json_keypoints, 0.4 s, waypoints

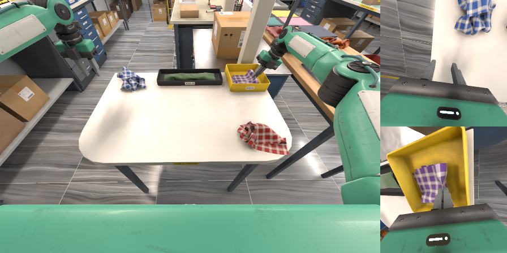R 828 -361 51, 9 36 -93, 0 -93 -36, 3. L 672 414 161, 0 0 -100, 0 -100 0, 41. Base. Head 0 52. Camera 131 0 487, 61 0 -79, 0 -100 0
{"right": {"points": [817.1, -403.6, 162.6, 827.6, -350.0, 55.1, 827.6, -371.2, 47.0]}, "left": {"points": [671.4, 413.6, 280.8, 671.9, 383.4, 160.8, 672.0, 444.1, 160.8]}, "base": [0.0, 0.0, 0.000], "head": [-0.001, 0.908]}

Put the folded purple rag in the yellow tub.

{"right": {"points": [817.7, -417.2, 144.1, 828.0, -362.6, 37.2, 828.0, -381.5, 29.5]}, "left": {"points": [671.2, 413.8, 280.9, 671.7, 383.5, 160.9, 671.8, 444.3, 160.9]}}
